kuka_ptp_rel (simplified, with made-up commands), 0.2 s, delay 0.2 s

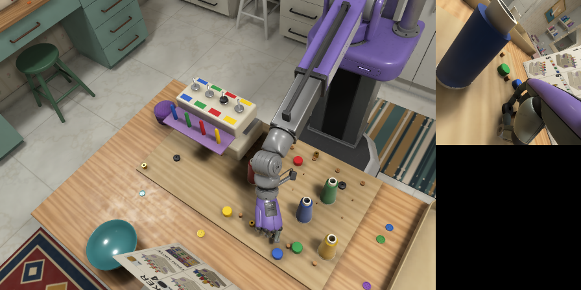R joints -3 79 162 23 -46 -57, 784 92 10, 14 -15 -98, 71 71 0, 3, tips 18 31 104, 18 65 105, 7 32 75, -8 29 68, -16 31 58. Torso joints 693. Base. Camera 1132 288 1037, -42 -40 -81, -56 82 -11

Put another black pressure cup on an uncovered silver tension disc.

PTP_REL {A1 0.25, A2 2.72, A3 -7.0, A4 -0.74, A5 -2.61, A6 1.06}
GRIP(0.0)
SET_thumb({thumb_x -0.5, thumb_y -1.8, thumb_z -0.2})
SET_index({index_x -0.6, index_y 2.3, index_z 0.5})
SET_middle({middle_x 0.2, middle_y 1.2, middle_z -0.4})
SET_ring({ring_x 0.1, ring_y 0.7, ring_z -0.7})
